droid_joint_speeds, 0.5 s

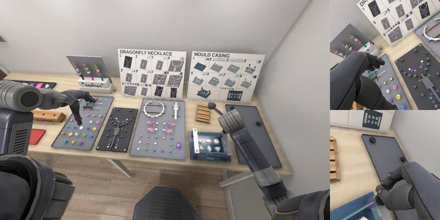R joints 63 32 -84 109 -4 -100 72, 453 -278 83, 2 0 -100, 65 -76 1, 0, tips 29 52 118, 22 55 125, 9 56 125, -10 43 56, -22 42 51. L joints 89 53 -62 119 58 -92 9, 404 367 230, 0 0 -100, -100 0 0, 96, tips 15 12 123, 21 -106 124, 4 -106 125, -13 -107 122, -28 -104 102. Torso joints 661. Base. Camera 109 5 664, 60 6 -80, 9 -100 0

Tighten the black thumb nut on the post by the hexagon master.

[0.01, 0.00, 0.00, 0.00, 0.00, 0.00, 0.00, 0.68, -0.009, -0.092, 0.025, 0.006, 0.066, 0.019, 0.004, 0.058, 0.017, 0.001, -0.005, 0.014, 0.000, -0.002, 0.011, 0.00, 0.00, 0.00, 0.01, 0.00, 0.00, 0.01, 0.00, 0.000, 0.000, 0.000, 0.000, 0.000, 0.000, 0.000, 0.000, 0.000, 0.000, 0.000, 0.000, 0.000, 0.000, 0.000, 0.000, 0.000, 0.000, 0.000]
